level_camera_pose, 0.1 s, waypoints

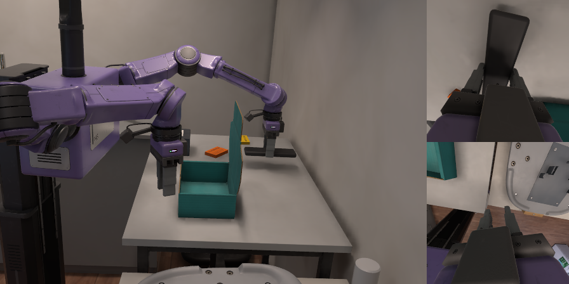R -86 436 910, 2 100 -1, 41 -2 -91, 30. L 235 538 1476, 1 100 0, 2 0 -100, 58. Base. Camera 603, 2 33 94, 100 -6 0
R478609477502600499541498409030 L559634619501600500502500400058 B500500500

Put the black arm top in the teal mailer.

L549623620500600500489500401053
